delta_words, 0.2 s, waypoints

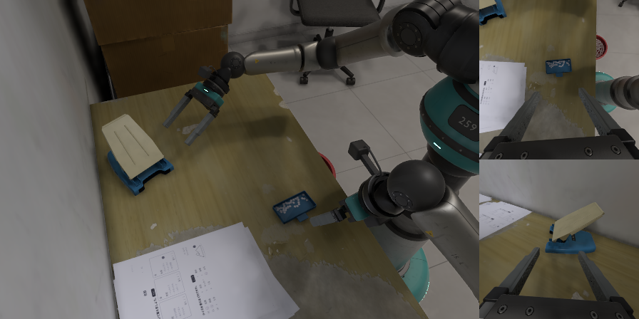R -146 654 627, -62 46 -64, -71 1 70, 79. L 197 583 350, -20 91 37, 87 -1 49, 80. Camera 1475, 2 77 63, 100 -2 0

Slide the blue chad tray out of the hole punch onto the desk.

R right 1 up 1 away 2 tipaway 0 L right 0 tipaway 0
